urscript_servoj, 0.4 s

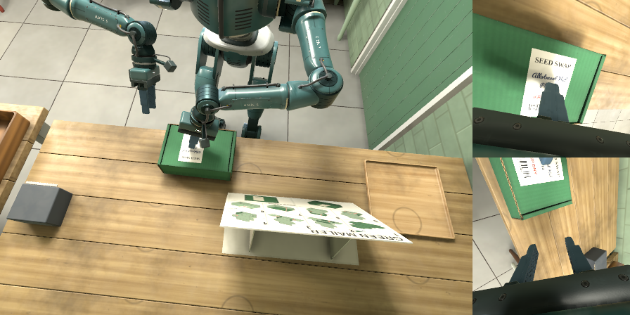R joints 99 55 -99 136 56 -75 -12, 436 -161 167, 60 10 -79, 78 12 61, 45. L joints 86 23 -90 95 78 -69 84, 494 -9 100, 21 -27 -94, 14 -94 31, 0. Torso joints 333. Base. Camera 820 210 829, -40 -9 -91, -25 97 2
servoj([1.7359, 0.9641, -1.7316, 2.3785, 0.9733, -1.3079, -0.2044]) # right
rq_move(150) # right
servoj([1.4939, 0.3932, -1.5771, 1.6657, 1.3629, -1.2115, 1.4711]) # left
rq_move(255) # left
set_torso([0.333])
set_base([0.000, 0.000, 0.0000])

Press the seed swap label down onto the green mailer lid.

servoj([1.7895, 1.1363, -1.6985, 2.2870, 1.2305, -1.2876, -0.5153]) # right
rq_move(139) # right
servoj([1.4758, 0.3937, -1.5859, 1.6657, 1.3462, -1.1986, 1.4739]) # left
set_base([0.000, 0.000, 0.0001])
